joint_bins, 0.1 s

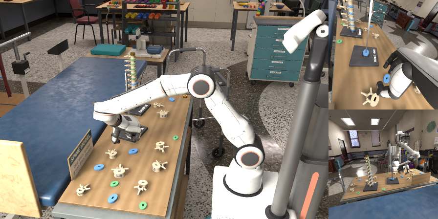R joints -3 29 87 -67 101 120, 629 -132 80, 20 -19 -96, -68 -73 0, 36, tips 21 27 164, 22 106 166, 9 62 106, -14 58 94, -30 56 85. Torso joints 357. Base. Camera 229 1028 903, 15 -87 -48, -98 -17 0

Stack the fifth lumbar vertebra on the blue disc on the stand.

120 136 116 125 152 132 68 128 128 128 128 128 128 128 128 128 128 128 128 128 128 128 128 128 128 128
